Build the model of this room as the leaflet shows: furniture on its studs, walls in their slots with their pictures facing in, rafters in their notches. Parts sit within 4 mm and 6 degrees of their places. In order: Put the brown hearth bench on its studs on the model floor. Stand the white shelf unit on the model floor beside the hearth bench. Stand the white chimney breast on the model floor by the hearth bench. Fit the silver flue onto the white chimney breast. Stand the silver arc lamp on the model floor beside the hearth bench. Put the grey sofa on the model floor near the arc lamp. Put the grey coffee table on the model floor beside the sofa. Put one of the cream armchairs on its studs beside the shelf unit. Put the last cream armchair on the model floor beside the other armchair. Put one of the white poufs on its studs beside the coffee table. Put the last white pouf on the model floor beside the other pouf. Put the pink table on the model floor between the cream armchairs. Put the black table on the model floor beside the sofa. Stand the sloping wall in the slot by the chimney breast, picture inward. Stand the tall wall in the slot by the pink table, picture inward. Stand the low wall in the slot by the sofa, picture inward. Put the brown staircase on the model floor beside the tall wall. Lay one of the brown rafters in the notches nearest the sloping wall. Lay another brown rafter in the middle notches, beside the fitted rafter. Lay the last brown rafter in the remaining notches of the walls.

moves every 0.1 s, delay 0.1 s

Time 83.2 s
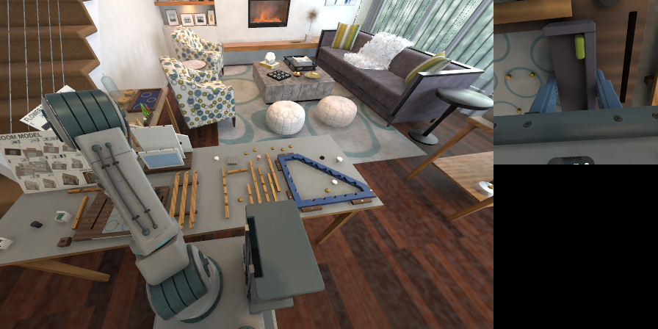C548 R379677339499600500599501511044e425545320 E403549

hold
R500500501
hold
hold
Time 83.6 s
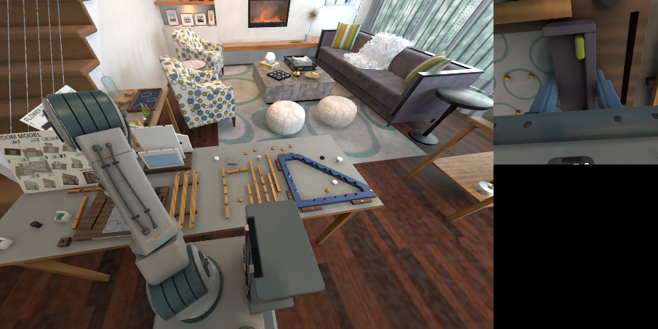C548 R379677339499600500599501511043e425545320 E403549

hold
hold
hold
R500500501501500500522
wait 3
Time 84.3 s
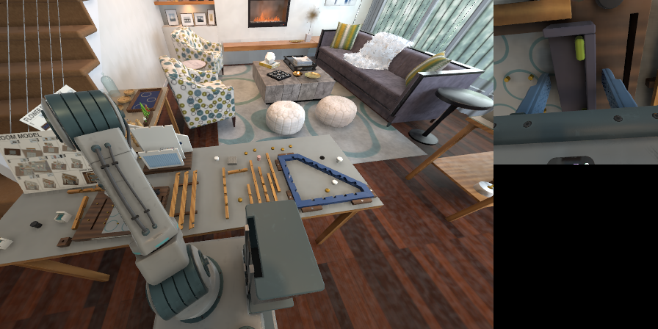C548 R379677340499600501599501511065e425545320 E403549

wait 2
R500489500
R500475501
R501459501500501500500
R503448503500502500500
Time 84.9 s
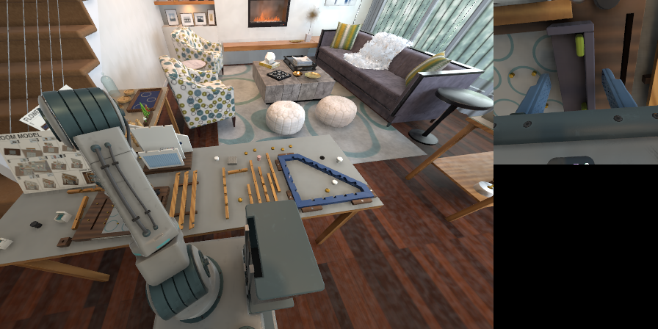C548 R379670340499600501599501511065e430540316 E403549

R510443508500504500500
R518446514500508500500
R529459524499514500500
R539474533499519500517
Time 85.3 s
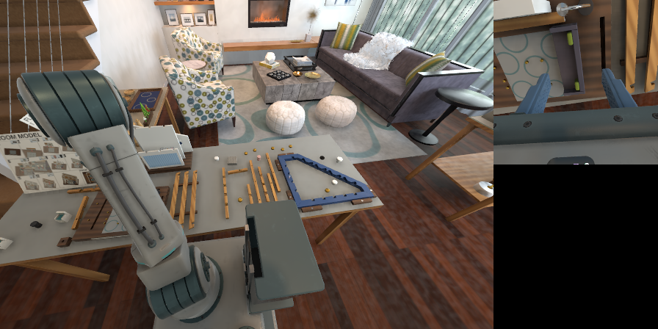C548 R385647344499600502600501502065e442530306 E403549

R546492538500522500500
R547505539500523499500
R547512539500523499500
R547514540500523500500
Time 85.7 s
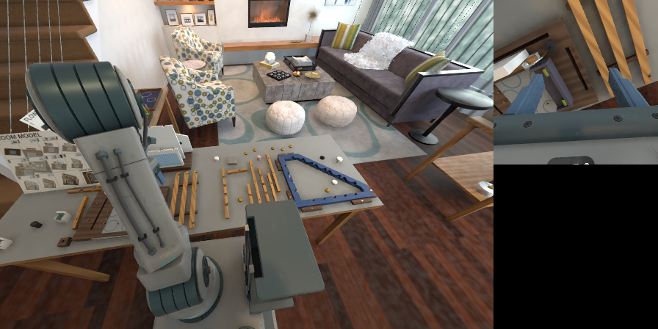C548 R404645361500600501595501470082e449530309 E403549

R547514540500523500500
R547515539500522500500
R547515539500522500500
R547514539501523500500
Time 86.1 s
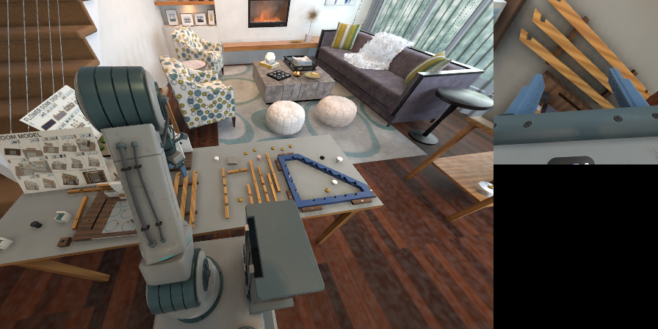C548 R424651378499600501580501440082e454535318 E403549

R547514539501523499500
R547514539500522499500
R547514539500522500500
R547515539501523500500
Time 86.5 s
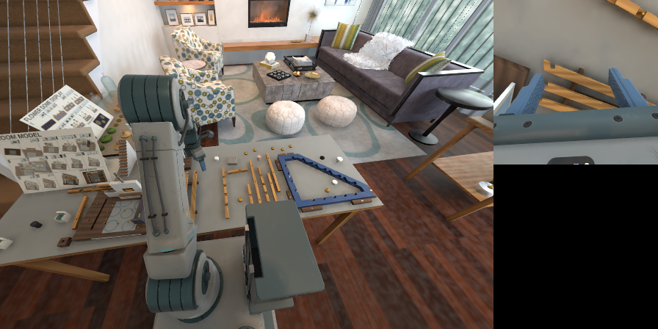C548 R444657395500600500556500417082e459543329 E403549

R546515538501523500500
R546515538500522500500
R546516538500522500500
R543517536501520500500
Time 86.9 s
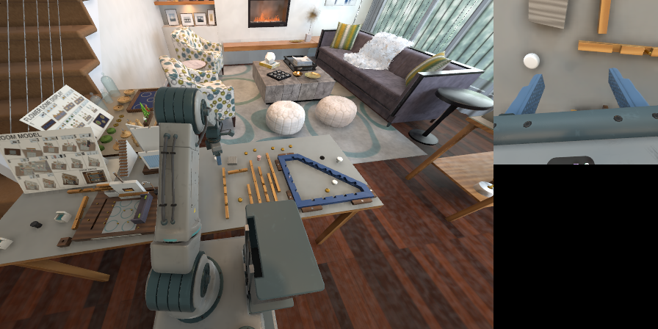C548 R464664412500600500525500403082e466555341 E403549

R532516527501516500500
R522514518500511499500
R510508509
R503503503501501500500
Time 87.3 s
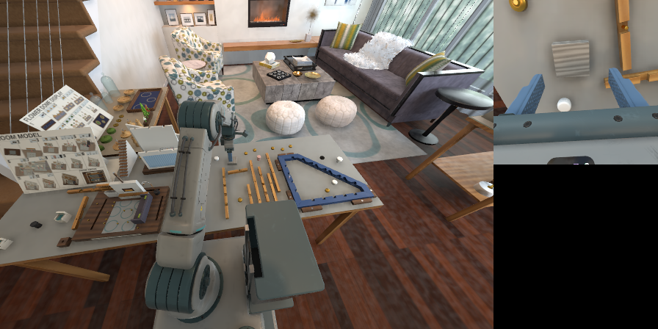C548 R476670422500600500504500400082e469565347 E403549

hold
hold
hold
hold
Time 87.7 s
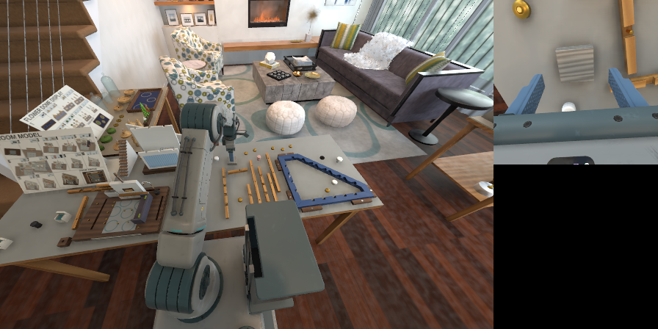C548 R477670422500600501504501400082e470564347 E403549

R499509499
R499520500
R499526500
R500525500
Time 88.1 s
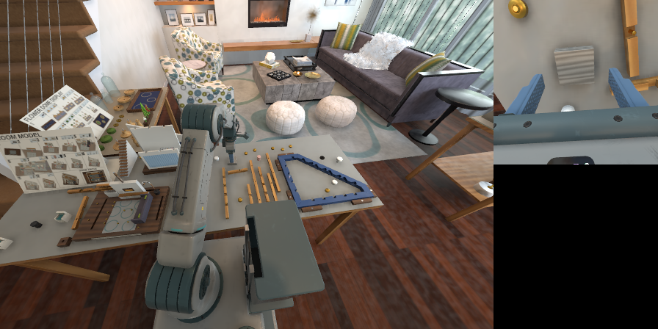C548 R476676422500600501504501400082e470568349 E403549

R500520499
R500515500
R500508500
hold
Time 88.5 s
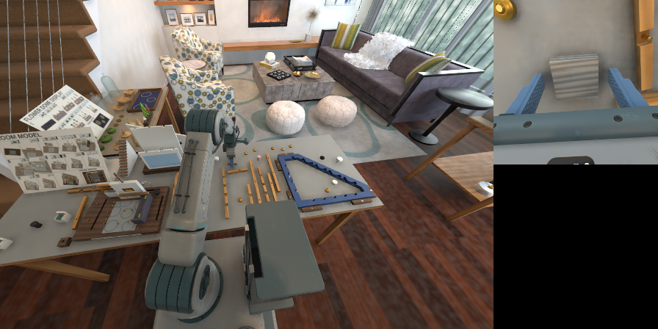C548 R476684422500600501504501400082e470572351 E403549

hold
R500500500500500500460
R500500500500500500460
R500500500500500500460
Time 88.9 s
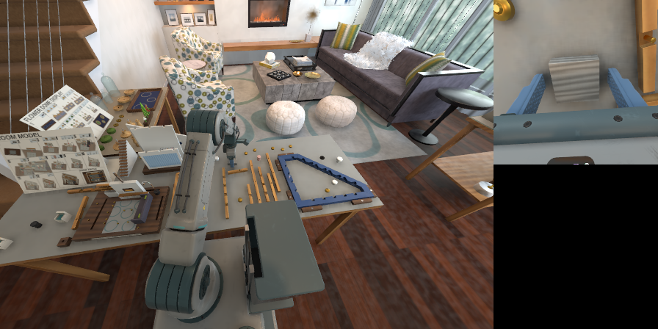C548 R476684422500600501504501400055e470572351 E403549

R500500500500500500460
R500500500500500500490
R500499499500500500490
R500499499500500500490
hold
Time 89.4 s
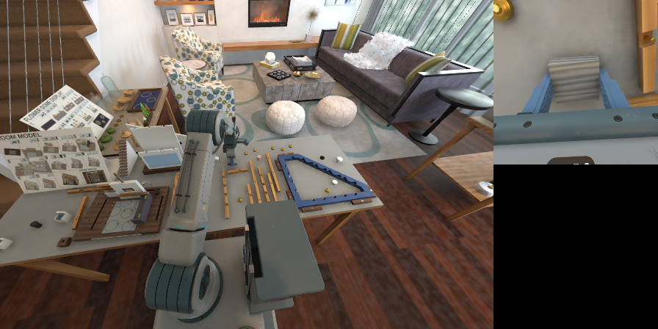C548 R476684422500600501504501400055e470572351 E403549

hold
hold
R500500500
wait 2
R500491500
R500481498
R501469488
R503463476
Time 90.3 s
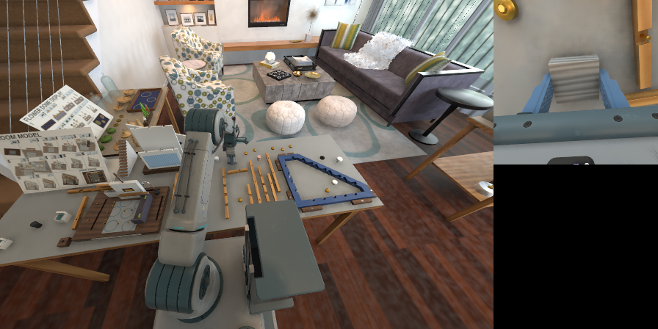C548 R476679421500600501504501400055e470566348 E403549

R505467460
R506478449
R505489453
R504495466
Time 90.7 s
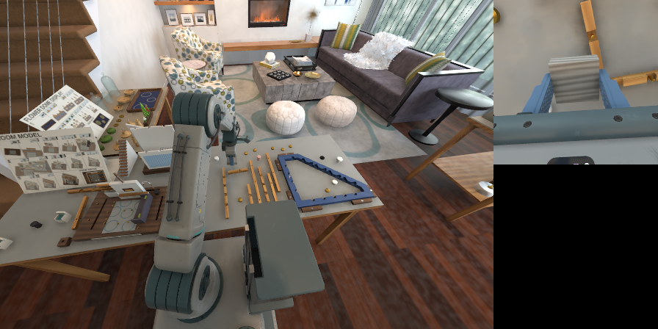C548 R479667404500600502504502400055e471549335 E403549

R502499482
hold
hold
hold
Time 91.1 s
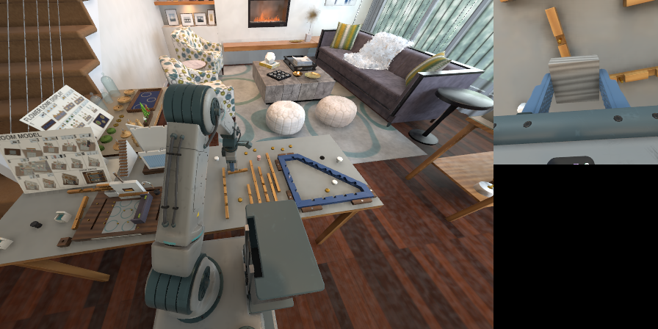C548 R480666398500600501504501400055e471547333 E403549

B503500500
B512500500
R499500500 B526500500
B540500500
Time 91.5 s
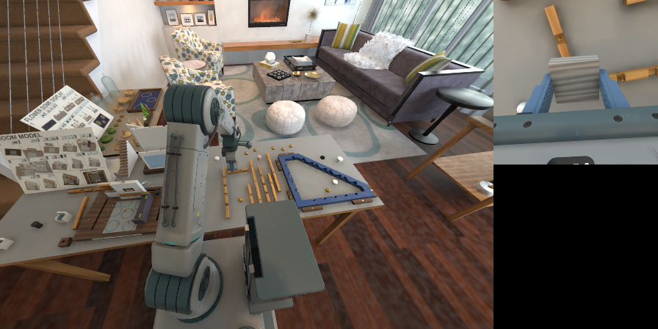C548 R479666397500600501504501400055e468547333 E403549

B550500500
B557500500
B562500500
B564500500
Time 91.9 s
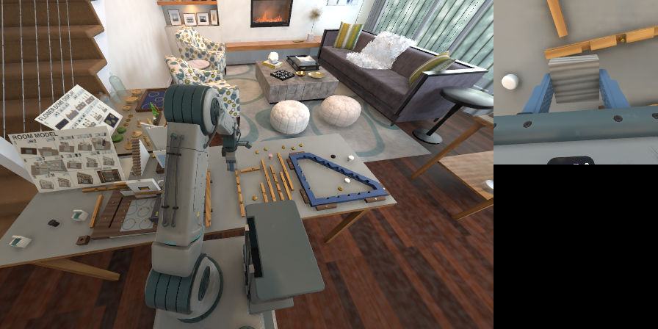C548 R479666398500600501504501400055e467547333 E403549

B562500500
B556500499
B548500499
B538500499
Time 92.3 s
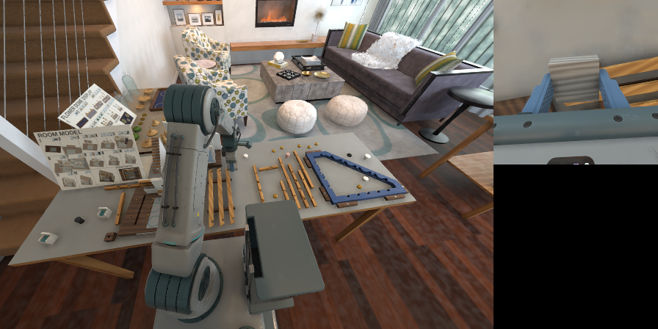C548 R480666398500600501504501400055e469547333 E403549

B525500500
B511500500
hold
hold
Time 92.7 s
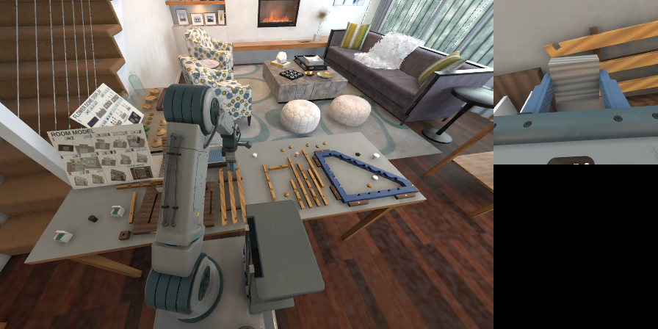C548 R480666398500600501504501400055e471547333 E403549

hold
hold
hold
R499491499
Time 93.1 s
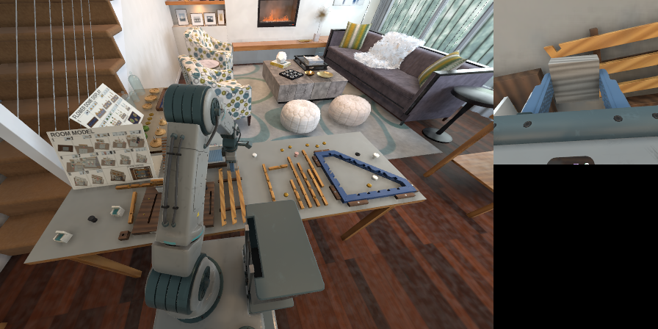C548 R480666398500600501504501400055e471547333 E403549

R497481497
R489471490
R480467482500499500500
R468469474
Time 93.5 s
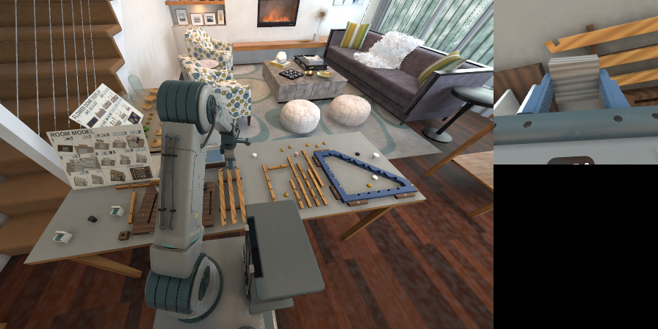C548 R476657395500600501504501400055e468540325 E403549

R460475467499498500500
R456483463
R455488461500498500500
R454491461
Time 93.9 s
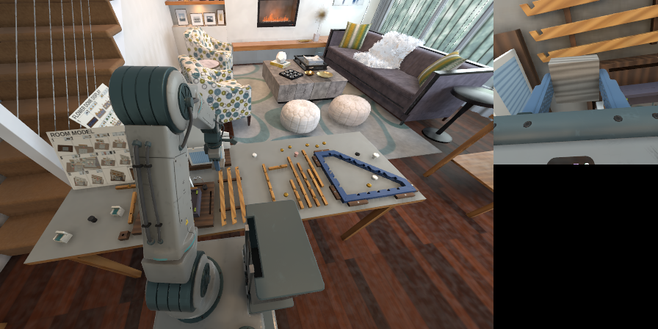C548 R460648380500600501507501400055e460530311 E403549

R454492461499498500500
R454494461
R454496462499498501500
R455504462
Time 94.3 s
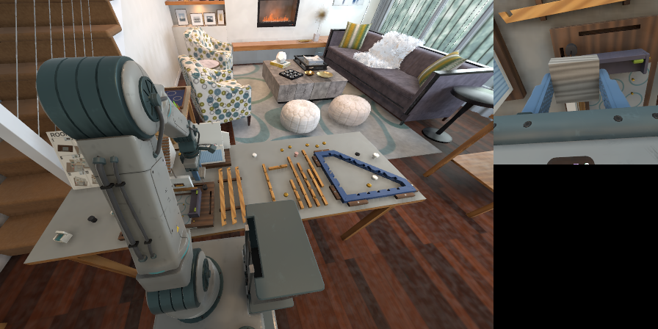C548 R440645364500600501509501400055e454525299 E403549

R458516464500498500500
R465532471
R472544478
R483549486
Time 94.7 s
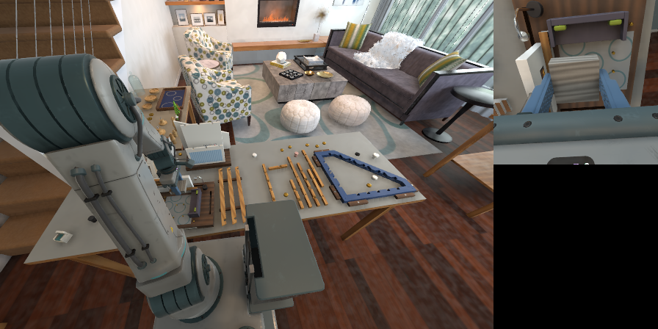C548 R423654350500600501511501401055e447527302 E403549

R491547492
R497536497500499501500
R499524499
R500511500
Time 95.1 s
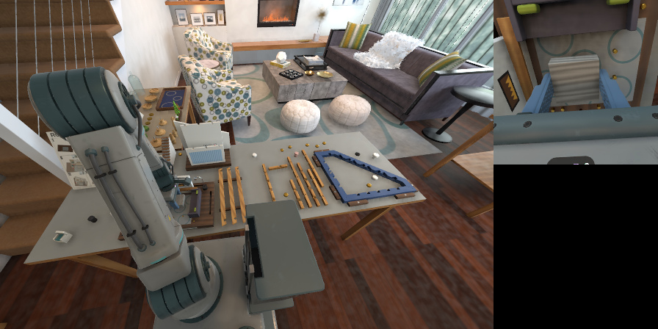C548 R420672346499600501512501401055e440535313 E403549

R500503500
hold
hold
R500501500
R500503500
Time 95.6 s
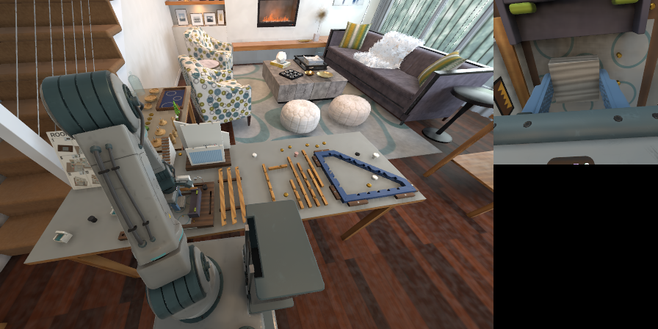C548 R420674346499600501512501401055e439535314 E403549

R500504500
R500504500
R500504500
R500505501
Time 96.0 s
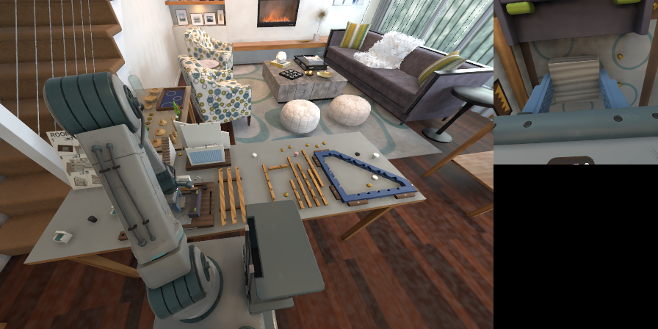C548 R420676346499600501512501401055e439536316 E403549

R500505501
R500505500
hold
hold
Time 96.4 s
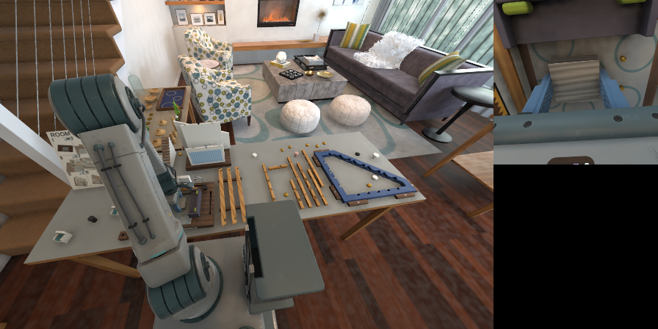C548 R419678347499600501512501401055e438537317 E403549

R500500500
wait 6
R500501499
hold
R500502499
hold
hold
R500500500
hold
hold
hold
R500500500500500500510
hold
hold
hold
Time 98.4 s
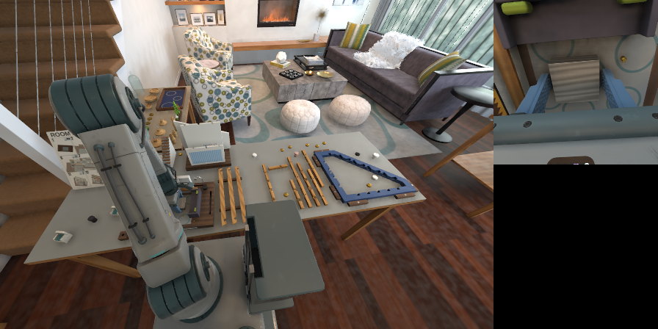C548 R419678347499600501512501401065e438537317 E403549

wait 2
R500490500
R498479499
R489468498500501499500
R476464497500501497500
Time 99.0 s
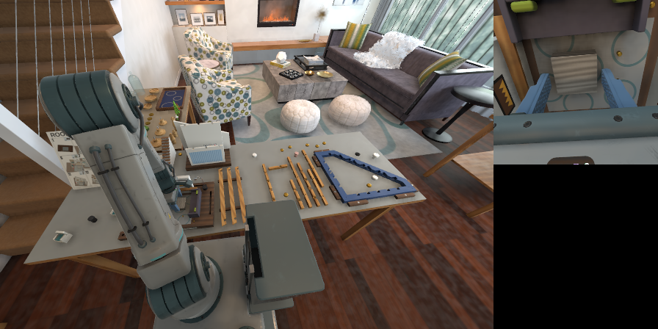C548 R418670346500600501512501401065e440533311 E403549

R460471496500501495500
R449484495500502494495
R443496494500503494500
R442503494500502494500
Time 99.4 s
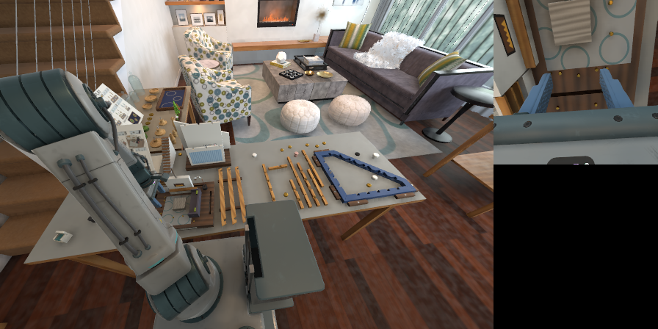C548 R398661344508600501509500400060e430533303 E403549

R442506494500502494500
R442508494500502494500
R443508494501502495500
R443507494501502495500
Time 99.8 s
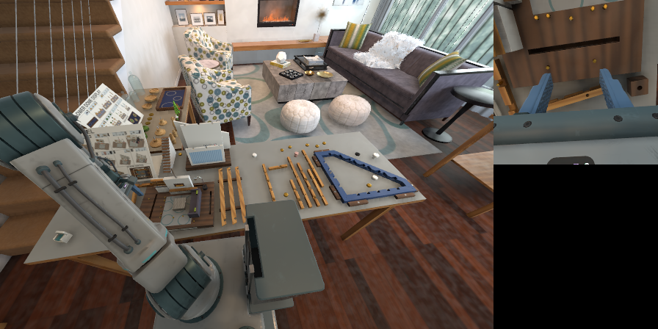C548 R373664341516599501506500400060e412542304 E403549

R444507494500502494500
R447507494500502495500
R459506495501502496500
R472503497501501497500
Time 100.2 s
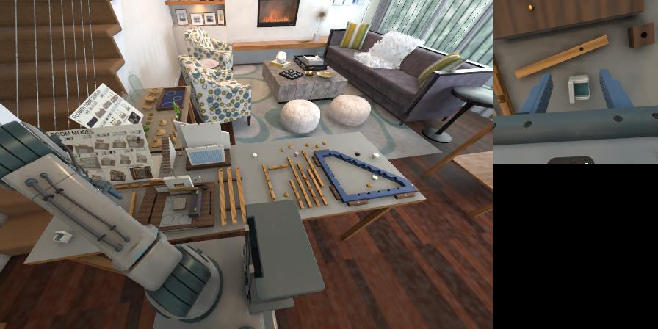C548 R352667338524597501502500400060e397555303 E403549

R485502499
hold
hold
hold
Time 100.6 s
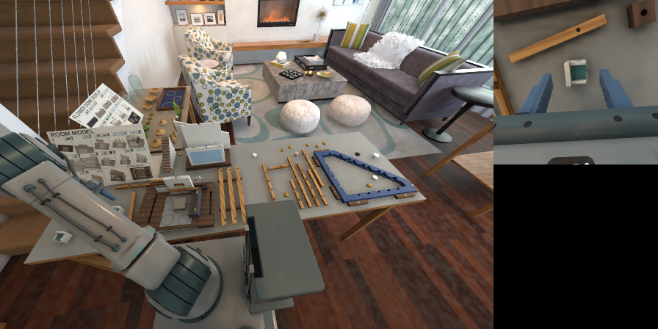C548 R347668337526597501502501400060e394557303 E403549

R501511500
R501522499500501501500
R501530499
R500529500
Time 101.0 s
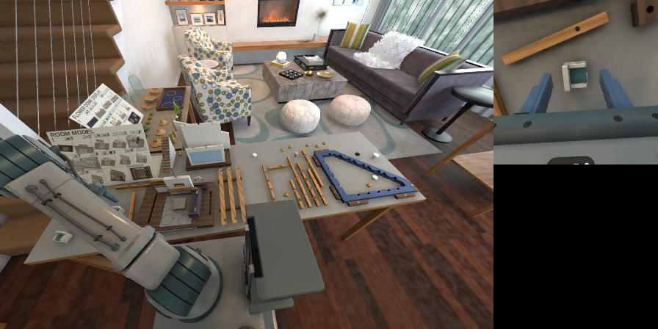C548 R348675337525597501501501400060e392561304 E403549

R500524500
R500516500
R500508500500500500500
hold
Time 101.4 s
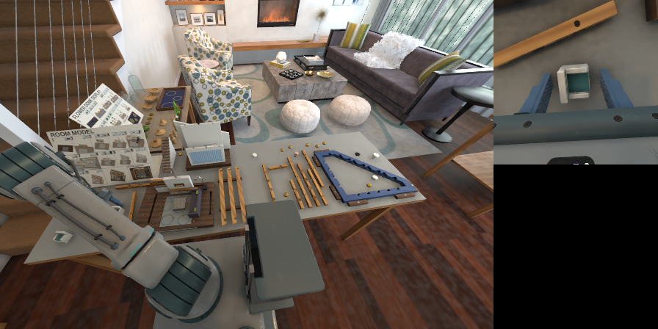C548 R348683337525597501501501400060e389566305 E403549

hold
R500500500500500500460
R500500500500500500460
R500500500500500500460
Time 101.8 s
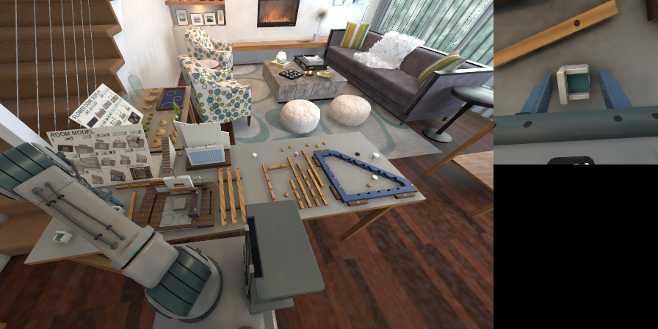C548 R348683337525597501501500400033e389566305 E403549

R500500500500500500467
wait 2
R500491500
R502480500500499500500
R509468503499492501500
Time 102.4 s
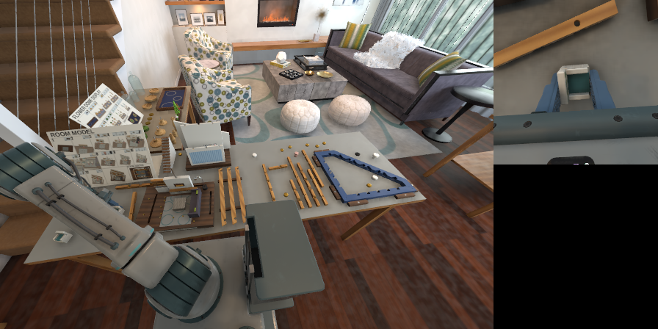C548 R348681337525597501502500400033e391563305 E403549

R518461506498484503500
R527466509498475504500
R534477510498468504500
R537488511499465503500
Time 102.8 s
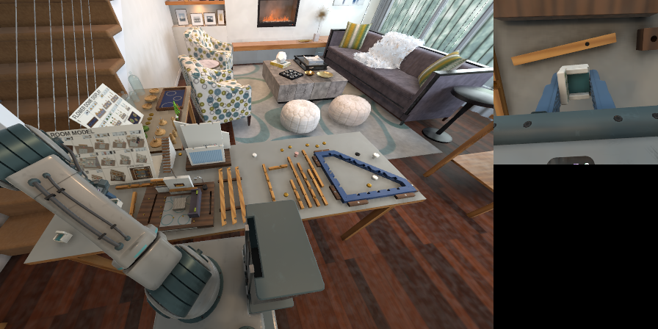C548 R356667340520598505530499405033e404549305 E403549

R538493512499464503500
R538496512500464502500
R537496512501465501500
R537497511502465501500
